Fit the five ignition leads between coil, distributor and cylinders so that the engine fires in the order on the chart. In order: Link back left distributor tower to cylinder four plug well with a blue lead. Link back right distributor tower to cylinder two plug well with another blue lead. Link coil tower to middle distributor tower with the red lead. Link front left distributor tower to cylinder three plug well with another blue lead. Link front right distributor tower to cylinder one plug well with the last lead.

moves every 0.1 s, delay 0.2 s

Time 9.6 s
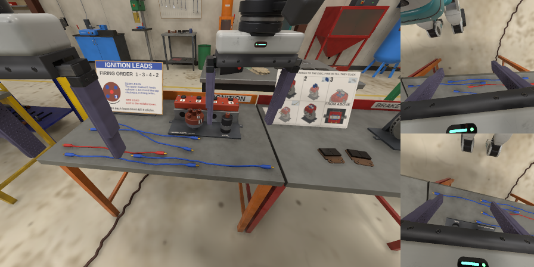C541 R526551320500600500400500500128e590497284 L452546290500600500400500500128e388493254

hold
B500500503
B500500512
B500500524
R499500500 B500500535
B500500546
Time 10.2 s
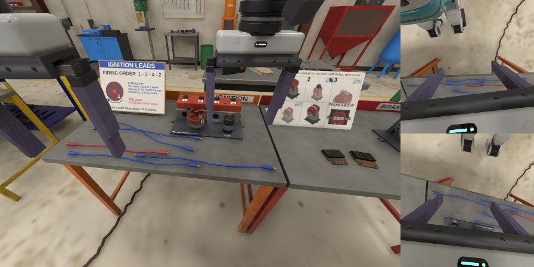C541 R526551320500600500400500500128e591497283 L452546290500600500400500500128e388493255

R499500500 L499500499 B500500555
B500500562
R499500500 B500500568
B500500573
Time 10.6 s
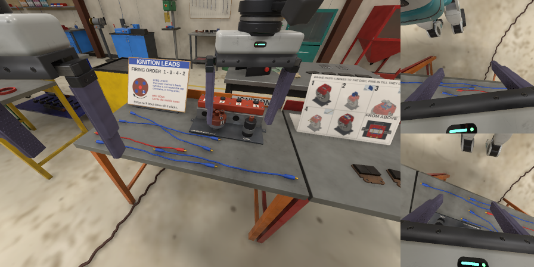C541 R525551320500600500400500500128e592497282 L452546290500600500400500500128e389493257

B500500575
B500500575
B500500574
B500500570
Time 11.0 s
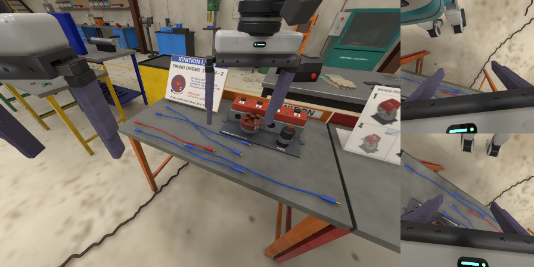C541 R525551321500600500400500500128e592497282 L452546290500600500400500500128e389493257

B500500565
L500500500 B500500558
B500500550
B500500540
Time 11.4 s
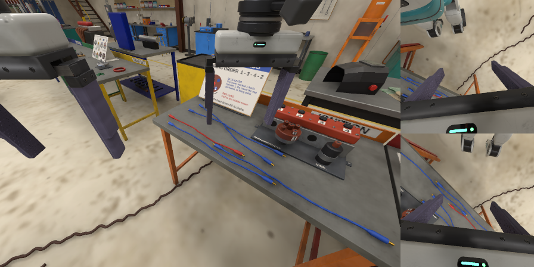C541 R525551321500600500400500500128e592497282 L452546290500600500400500500128e389493256

B500500529
R501500500 L501500501 B500500518
R502500500
B507500500
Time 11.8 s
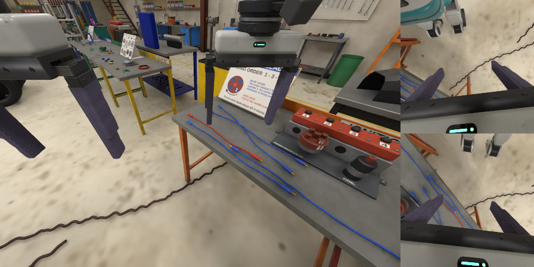C541 R525551321500600500400500500128e590497284 L452546290500600500400500500128e388493254

L501500500 B517500499
B528500500
B538500500
B547500500
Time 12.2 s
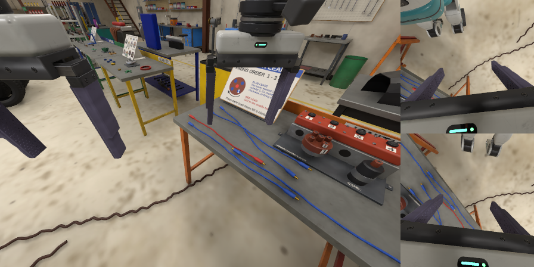C540 R526551321500600501400500500128e590497285 L452546290500600500400500500128e388493255

B555500501
B560500501
B563500500
B564500500
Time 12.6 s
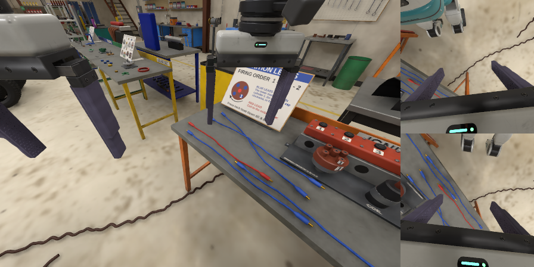C541 R526551321500600500400500500128e590497285 L452546290500600500400500500128e388493254

B564500500
B561500500
B557500500
B551500501
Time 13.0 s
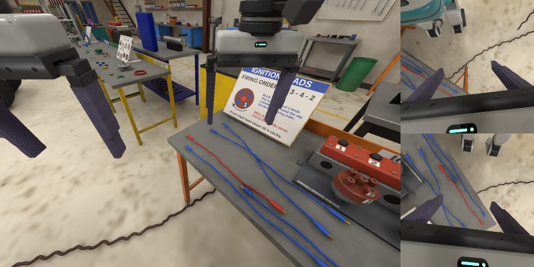C541 R526551320500600500400500500128e590497281 L452546290500600500400500500128e388493250

B543500501
B534500500
B524500500
B513500500
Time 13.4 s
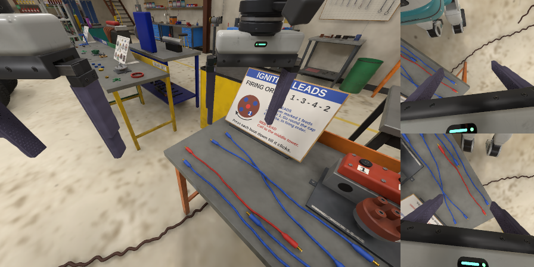C541 R526551320500600500400500500128e590497282 L452546290500600499400500500128e388493252

B504500497
B499500490
B499500479
B500500466
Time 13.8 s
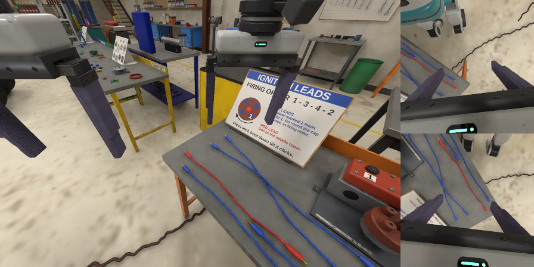C541 R526551320500600500400500500128e590497284 L452546290500600499400500500128e388493254

L501500501 B501500455
R501500500 B501500446
R501500499 L501500500 B500500438
B500500431
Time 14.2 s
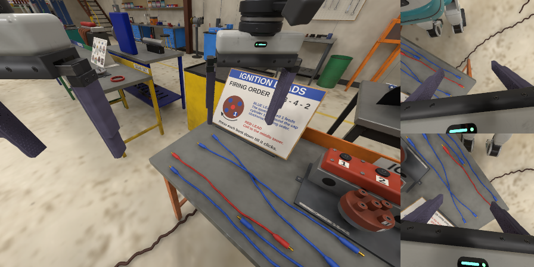C541 R526551320500600500400500500128e589497286 L452546290500600500400500500128e387493251

B500500427
R501500500 B500500425
B500500425
B500500427
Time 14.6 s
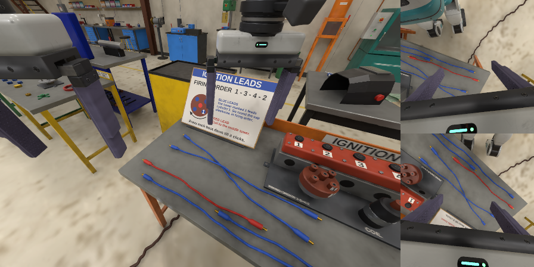C541 R526551320500600500400500500128e588497287 L452546290500600500400500500128e387493251

B500500431
B500500436
B500500443
R499500500 B500500452
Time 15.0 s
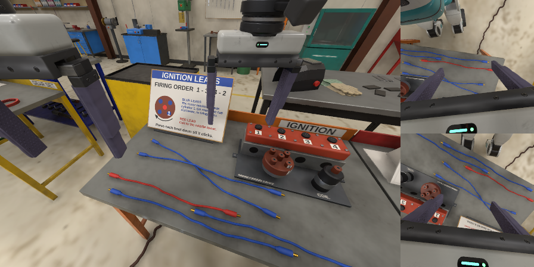C541 R526551320500600500400500500128e589497286 L452546290500600500400500500128e387493251

B500500462
B500500473
R499500500 L499500500 B500500486
L499500499
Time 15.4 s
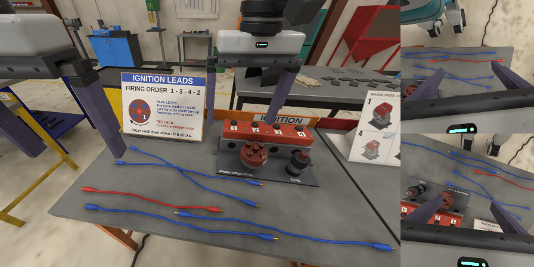C541 R526551320500600500400500500128e590497285 L452546290500600500400500500128e388493253

hold
R499500500
hold
hold
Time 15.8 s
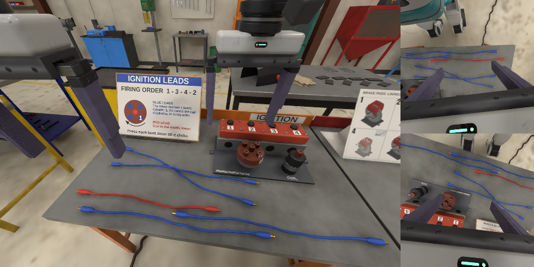C541 R526551320500600500400500500128e591497284 L452546290500600500400500500128e388493254

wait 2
L501501502
L502502505502501499500
L504504508503502498500
L505505511504502497500
L507506515506502496500
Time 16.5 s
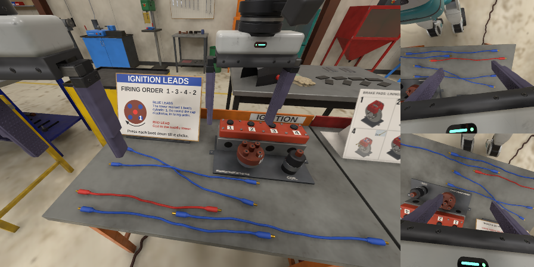C541 R526551320500600500400500500128e590497284 L453546291501600501400501501128e388493254

L508507519507504495500
L510508522508505494500e495507501
L511508525510505493500e495507500
L513508527511506493500e494509501
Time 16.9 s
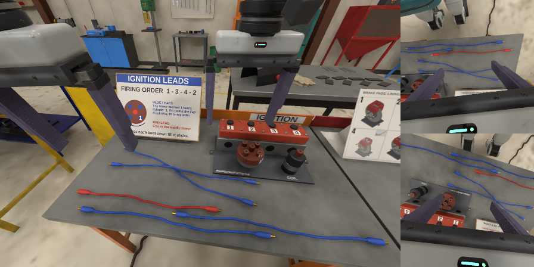C541 R526551320500600500400500500128e590497284 L455549298507599509400506505128e387496256

L514507529513507493500e494511502
L516506531515509492500e493512501
L517504532516510492500e492512501
L518501532518511492500e492513501
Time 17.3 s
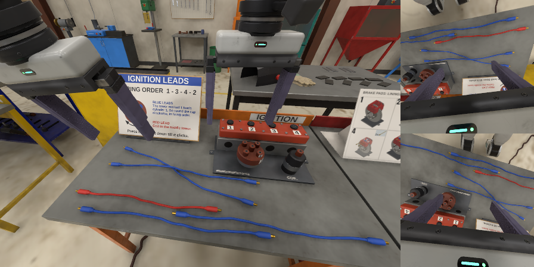C541 R526551320500600500400500500128e590497284 L461553310518595524402514516128e384499256

L520498531519512492500e491515501
L521495530521513492500e491516500
L522492527523514492500e491517499
L524488522524516492500e491518498
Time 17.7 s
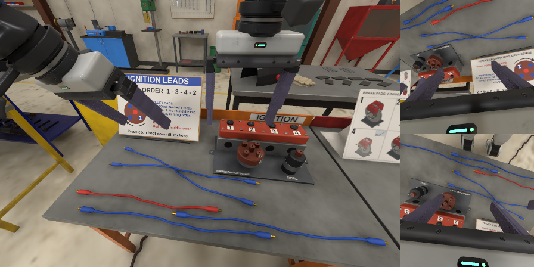C541 R526551320500600500400500500128e590497284 L469554324534584543409519537128e381505257

L525485516525517493500e491517497
L525482509527518493500
L526478502528519493500
L526474494531520494500
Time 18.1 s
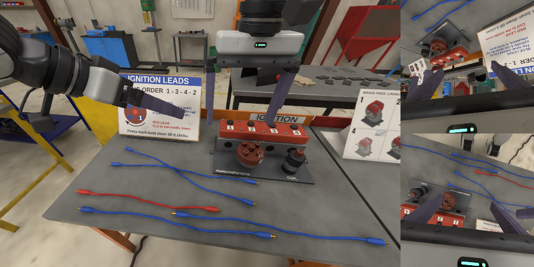C541 R526551320500600500400500500128e590497284 L479549334555560558423509563128e378512257

L526472487534521496500e493515495
L524471481536521499500e496511497
L523473475537520501500e497509499
L521477471537519503500
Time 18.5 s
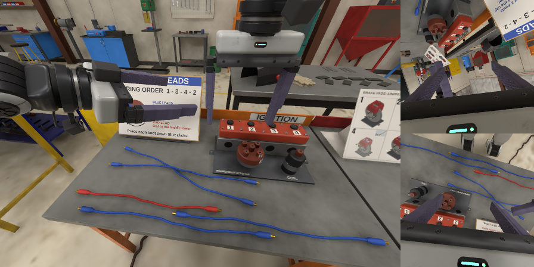C541 R526551320500600500400500500128e590497284 L491538332577527558446479581128e374520255

L520485466536520506500
L518493461535521507500
L516502456535522508500e501504504
L513512452534523509500e500508505
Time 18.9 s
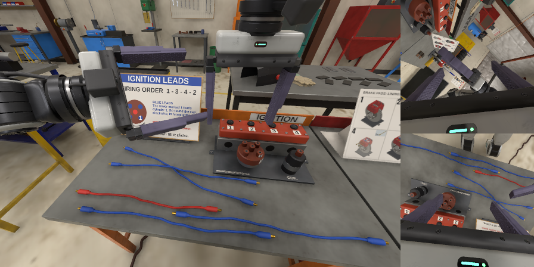C541 R526551320500600500400500500128e590497284 L501528320591504540473433569128e374522255

L508523450533523510500
L503532449532524511500
L497540450531526513500e501502504
L489548454530526514500e502503504
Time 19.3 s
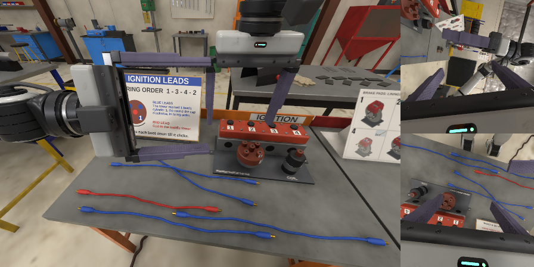C541 R526551320500600500400500500128e590497284 L507533299600505509502404528128e374524257

L482554460528526515500e501503504
L475558466526526516500e502502505
L468560473525526517500e501501504
L461560480523525518500e501501503
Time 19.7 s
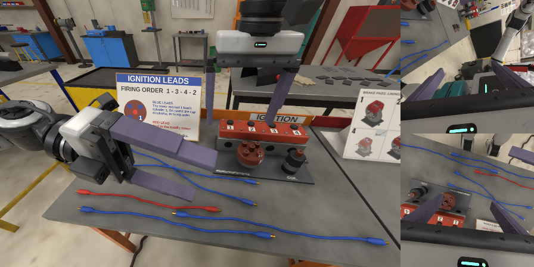C541 R526551320500600500400500500128e590497284 L503554278593529477524406477128e374525258

L456559487522525519500e503500505
L452556495520524520500e503500506
L448551502519522521500e503501505
L446545508517521521500e501500504
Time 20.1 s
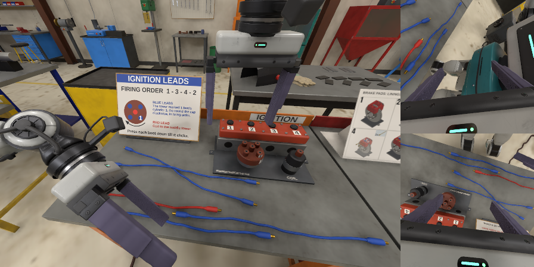C541 R526551320500600500400500500128e590497284 L486580268568562462528429436128e374527259

L445539513516520521500e501501504
L446532518515518521500e501502504
L447525520513517520500
L449519522512515520500
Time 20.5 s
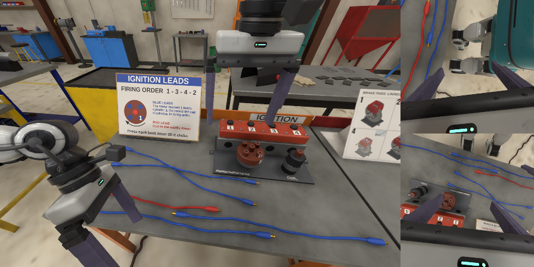C541 R526551320500600500400500500128e590497284 L462601270532588465521457412128e375528260

L452514524511513520500
L455508524510512519500e501501504
L459503524509511517500e501504503
L463500522508509516500e501502503
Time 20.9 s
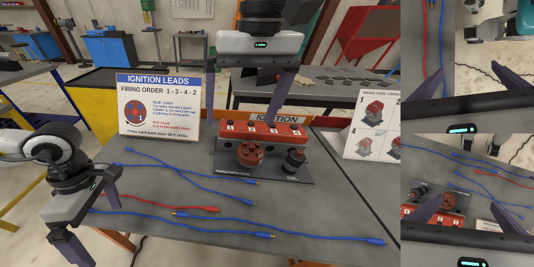C541 R526551320500600500400500500128e590497284 L439610280498598478508478403128e375528261

L467498520508508515500e502500503
L471496518507506514500e500500502
L475494517506505512500e502501503
L478494515505504510500e502500502
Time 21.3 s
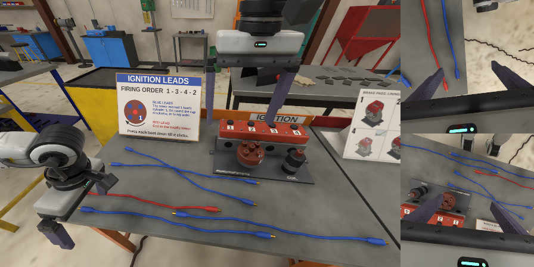C541 R526551320500600500400500500128e590497284 L424611288474596491498490401128e375529262

L482494512504504509500e500501501
L486494509504503508500e499502501
L489496507503502506500
L493497505502501504500
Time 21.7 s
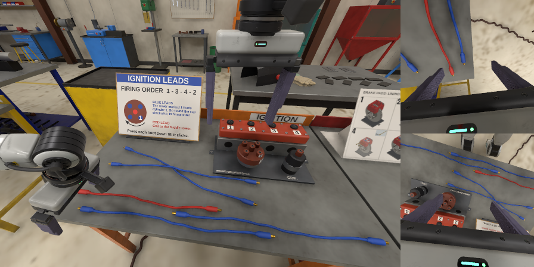C541 R526551320500600500400500500128e590497284 L412608295456590502491498400128e376529262

L496498503
L498499501500500501500
hold
hold
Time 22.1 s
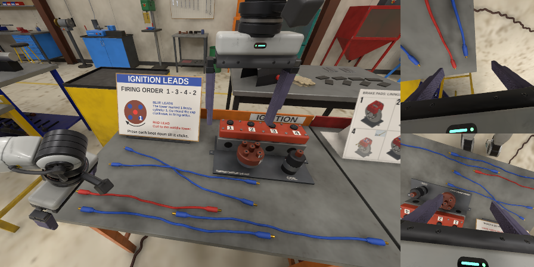C541 R526552320500600500400500500128e590497284 L408607298451587506489500401128e376530262

R502503497501504499469 L501501500500501500469
R504508494502509498460 L501502500500501500460
R508514489504516496460 L500503499500500500460
R512520484505523493460 L500504500500500500460
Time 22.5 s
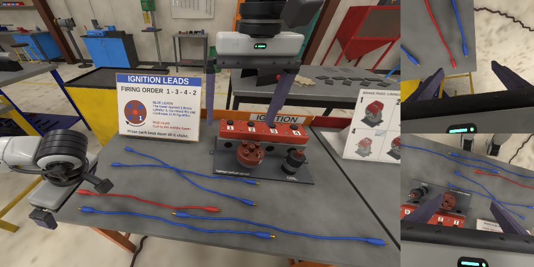C541 R526552320500600500400500501128e591497284 L408607298450587505489500401128e376530263

R514526479507529492460 L500506500500500500460
R515531476508533491460e499489491 L500507500500500500460
R517535475508534491460e493489493 L500507500500500500460
R517538474507534491460e488491498 L500507500500500500460
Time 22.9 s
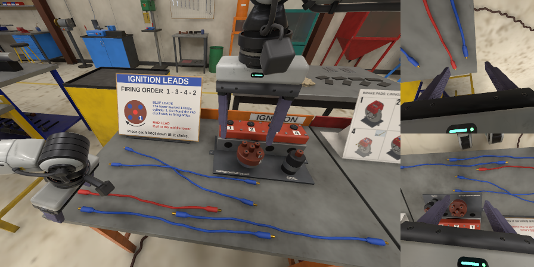C541 R530559315509599506405507530092e593495281 L408609298450587506488500401094e376531263

R517541474507535491472 L500506500500500500470
R517544474508535491500 L500507500
R516547473508535491500 L500507500
R516550472508534491500e468506515 L500507500
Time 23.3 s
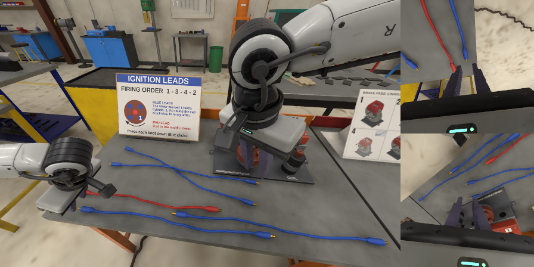C541 R538578302530595508439512579026e588491280 L408612298450586506488500401026e376532264

R515551473508532492500e467511517 L500507500
R514550474507528493500e470517518 L500506500
R511543478505521495500e476520516 L501505500
R509534483503514497500e483518513 L501504500
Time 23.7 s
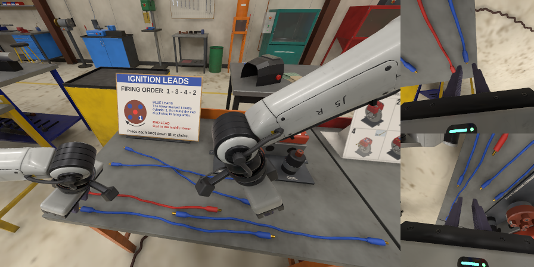C541 R545597291544590502482507598026e574493286 L408615298450586506488500401026e377533265

R506523489502507499500 L500502500
R503513494501502500500 L500501500
R500505498 L500501500
hold
